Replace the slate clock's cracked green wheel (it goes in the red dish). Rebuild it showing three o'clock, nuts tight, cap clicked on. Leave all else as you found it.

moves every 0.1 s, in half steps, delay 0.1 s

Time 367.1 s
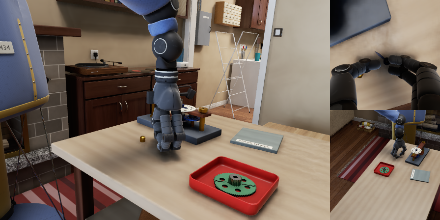C514 R501563409500600500536500407019t500478658i515518659m485520660e429434339

Ri500505502
Ri500499500
hold
hold
R499494502i500498500
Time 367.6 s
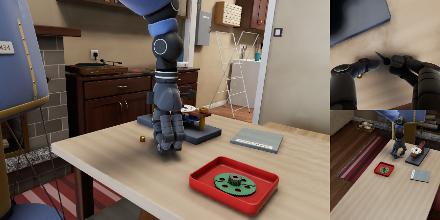C514 R501563409500600500536500407023t500477658i515523660m485522660e429434339

R499488502
R499482502
R497478501
R497478501
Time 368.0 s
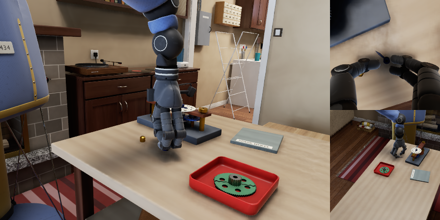C514 R501560409500600500536500407022t500477658i515521660m485522660e428433339

R497480501
R499488502
hold
hold
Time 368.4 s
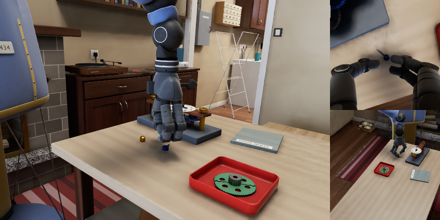C514 R501556409500600500535500407022t500477658i515521660m485522660e427431339

hold
R499504497500490500500e497492501
R498506495500480500500
R497510497500482500500
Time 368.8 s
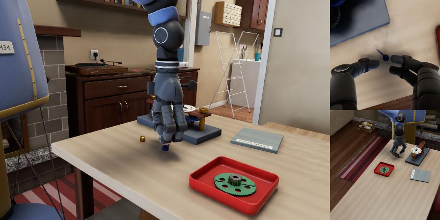C514 R501557408500600500540500409022t500477658i515521660m485522660e427430339

R497516497500488500500
R498524499498494499500
R499528502
R499524504500498500500
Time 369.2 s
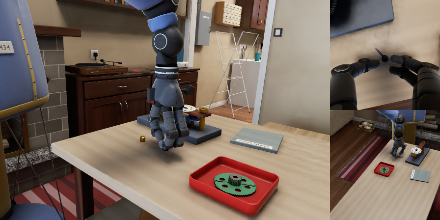C514 R501561407500600500548500412022t500477658i515521660m485522660e427431339

R497516501
R497508501
hold
hold
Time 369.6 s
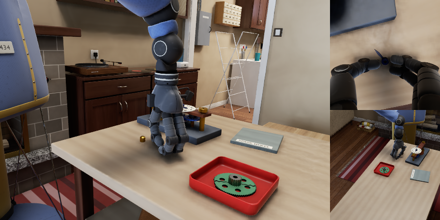C514 R500564407500600500548500412022t500477658i515521660m485522660e428433339

hold
hold
R500500500
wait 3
Rt500505500i500495500m500495500
hold
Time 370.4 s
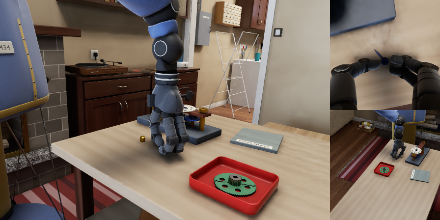C514 R501564407500600500548500412022t500477658i515521660m485522660e428433339

Ri500495500m500495500
Rt500503500i500495500m500495500
Rt500503500i500495500m500495500
Rt500498500i500498500m500495500
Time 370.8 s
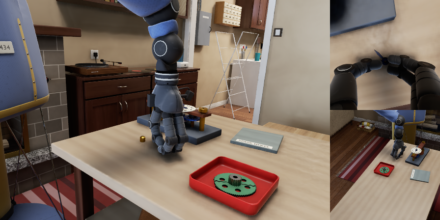C514 R501564407500600500548500412010t500482659i515515661m485515660e428433339

Rt500498500i500500499m500495500
R497500501m500495500
Rt500501500i500499499m500500499
Rt500503499i500497499m500500499
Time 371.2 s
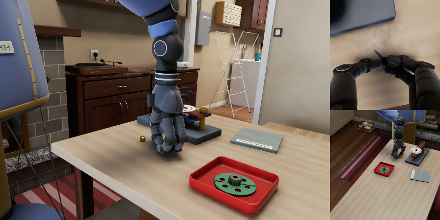C514 R501564407500600500548500412009t500481659i515515660m485510660e428433339

Rt500505498i500495499m500499499
Rt500505498i500495498m500498499
Rm500498499
Ri500494497m500498499
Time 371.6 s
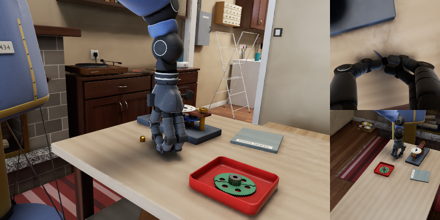C514 R500564407500600500548500412007t500482658i515515661m485509659e428433339

R499500502
R499496502
R499492502
R499486502t500503499i500495498m500501501
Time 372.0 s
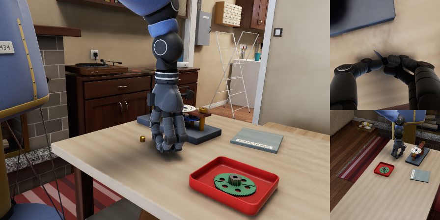C514 R501563407500600500548500412006t500483658i515515661m485507658e428433339

R497488503t500502499i500496498
R497494503
hold
Rm500501500
hold
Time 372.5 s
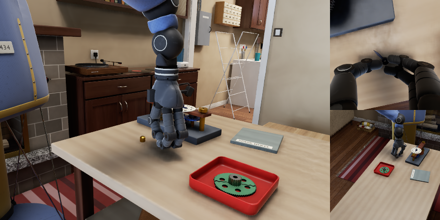C514 R501561407500600500548500412006t500483659i515515661m485508659e427432339

R499496502
R499488502
R499476504500502500500
R500462506
R504444518500508500500
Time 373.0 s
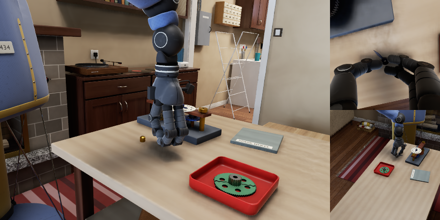C514 R501558407500600500548500412007t500483659i515515661m485509659e427430339

R509430539500518500500e501460528
R517426561500524500500
R522430576500530500500i500495497
R526440583500536500500
